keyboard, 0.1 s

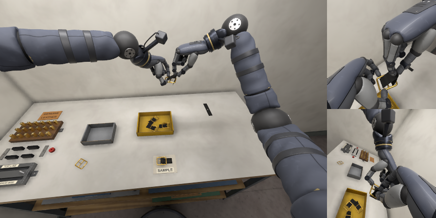R 57 262 448, -31 95 -5, -93 -30 20, 0, tips 16 41 123, 16 56 124, 6 45 62, -10 43 56, -22 42 51. L 18 302 458, 45 89 -12, -24 -1 -97, 21, tips 18 -21 107, 17 -70 108, 6 -44 67, -10 -42 59, -21 -41 53. Base. Head 0 46. Camera 621, 0 72 69, 100 0 0

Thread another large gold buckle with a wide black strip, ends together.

R> a2 f3 w1 l1 L> x15
